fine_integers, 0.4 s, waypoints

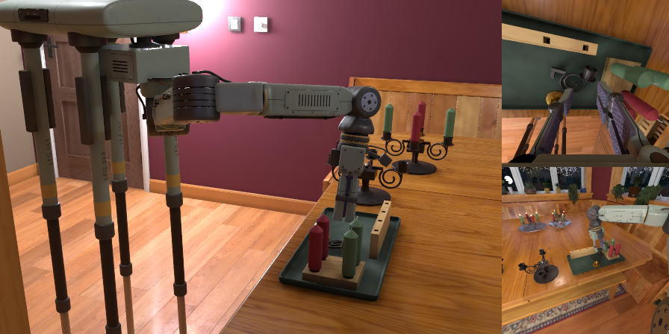R 738 10 877, 1 -23 -97, 37 -90 22, 41. Base. Camera 1164 -1002 1324, -53 79 -30, 83 56 0
73839,1012,87708,28621,5487,-451,4073,0,0,0

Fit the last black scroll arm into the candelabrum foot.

77215,1088,86125,28478,839,274,4074,16,-4,0
